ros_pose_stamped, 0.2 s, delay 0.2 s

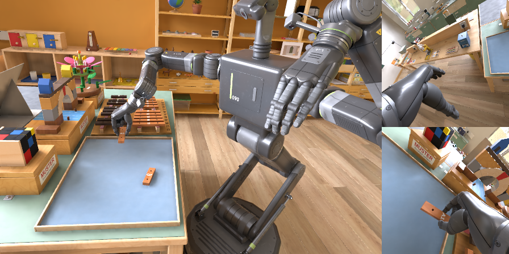R 449 -348 74, 0 -1 -100, 86 -52 0, 10, tips 15 28 125, 16 63 126, 7 43 68, -10 41 61, -21 40 55. L 416 342 402, 0 0 -100, -100 0 0, 96, tips 15 12 123, 21 -106 124, 4 -106 125, -13 -107 122, -28 -104 102. Base. Camera 862 548 586, -60 -67 -44, -76 65 7
right_pose: {position: {x: 0.4493, y: -0.3483, z: 0.0740}, orientation: {x: 0.871, y: 0.492, z: -0.003, w: 0.001}}
right_gripper: {position: 0.0102}
right_thumb: {thumb_x: 0.0153, thumb_y: 0.0279, thumb_z: 0.1247}
right_index: {index_x: 0.0156, index_y: 0.0630, index_z: 0.1261}
right_middle: {middle_x: 0.0067, middle_y: 0.0434, middle_z: 0.0683}
right_ring: {ring_x: -0.0097, ring_y: 0.0410, ring_z: 0.0607}
right_little: {little_x: -0.0213, little_y: 0.0400, little_z: 0.0554}
left_pose: {position: {x: 0.4161, y: 0.3421, z: 0.4023}, orientation: {x: 0.708, y: -0.707, z: 0.000, w: 0.001}}
left_gripper: {position: 0.0960}
left_thumb: {thumb_x: 0.0151, thumb_y: 0.0120, thumb_z: 0.1231}
left_index: {index_x: 0.0211, index_y: -0.1057, index_z: 0.1242}
left_middle: {middle_x: 0.0040, middle_y: -0.1062, middle_z: 0.1253}
left_ring: {ring_x: -0.0125, ring_y: -0.1069, ring_z: 0.1215}
left_little: {little_x: -0.0281, little_y: -0.1044, little_z: 0.1022}
base: {forward: 0.0000, left: 0.0000, turn_left: 0.000}

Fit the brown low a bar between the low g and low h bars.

right_pose: {position: {x: 0.4413, y: -0.4185, z: 0.1089}, orientation: {x: 0.785, y: 0.619, z: 0.000, w: -0.002}}
right_gripper: {position: 0.0000}
right_thumb: {thumb_x: 0.0153, thumb_y: 0.0329, thumb_z: 0.1227}
right_index: {index_x: 0.0163, index_y: 0.0569, index_z: 0.1246}
right_middle: {middle_x: 0.0067, middle_y: 0.0443, middle_z: 0.0671}
right_ring: {ring_x: -0.0097, ring_y: 0.0411, ring_z: 0.0603}
right_little: {little_x: -0.0213, little_y: 0.0400, little_z: 0.0544}
left_pose: {position: {x: 0.4152, y: 0.3414, z: 0.4027}, orientation: {x: 0.708, y: -0.707, z: -0.001, w: 0.001}}
base: {forward: 0.0000, left: 0.0001, turn_left: 0.000}
